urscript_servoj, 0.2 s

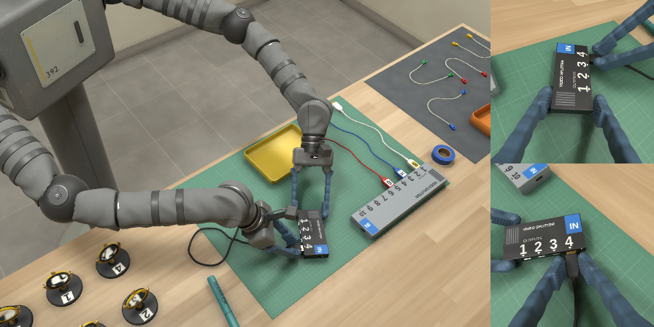R joints 68 11 -69 53 -134 61 -14, 782 -11 23, 49 36 -80, 59 -81 -1, 18. L joints 73 26 -88 50 -67 47 -71, 769 103 23, 38 -67 -64, -86 -51 2, 60. Camera 958 -537 1013, -32 54 -78, 84 54 2
servoj([1.1877, 0.1988, -1.2052, 0.9337, -2.3447, 1.0682, -0.2457]) # right
rq_move(217) # right
servoj([1.2778, 0.4570, -1.5378, 0.8734, -1.1637, 0.8213, -1.2469]) # left
rq_move(131) # left

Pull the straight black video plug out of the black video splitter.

servoj([1.1920, 0.1802, -1.1997, 0.9035, -2.3360, 1.0537, -0.2612]) # right
rq_move(255) # right
servoj([1.2713, 0.4053, -1.5147, 0.7595, -1.1332, 0.9738, -1.4392]) # left
rq_move(154) # left
